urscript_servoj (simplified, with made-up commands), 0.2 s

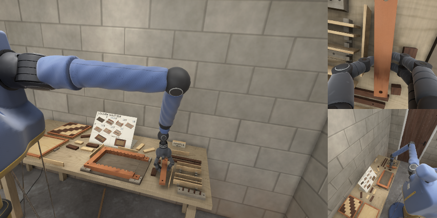R joints 69 103 -115 102 -45 -11 11, 262 -856 55, -3 -11 -99, 25 96 -11, 34, tips 0 -28 176, 15 29 178, -15 29 178. Torso joints 921. Base. Camera -637 -641 790, 94 -18 -29, -16 -98 9
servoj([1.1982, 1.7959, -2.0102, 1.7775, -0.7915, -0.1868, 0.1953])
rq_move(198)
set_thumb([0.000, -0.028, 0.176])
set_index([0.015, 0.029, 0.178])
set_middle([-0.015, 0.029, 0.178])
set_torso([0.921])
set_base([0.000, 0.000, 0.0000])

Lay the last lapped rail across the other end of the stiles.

servoj([1.2362, 1.8204, -1.9645, 1.8322, -0.8942, -0.1996, 0.2416])
rq_move(223)
set_thumb([0.000, -0.003, 0.166])
set_index([0.015, 0.008, 0.171])
set_middle([-0.015, 0.008, 0.171])
set_base([0.000, 0.000, 0.0002])
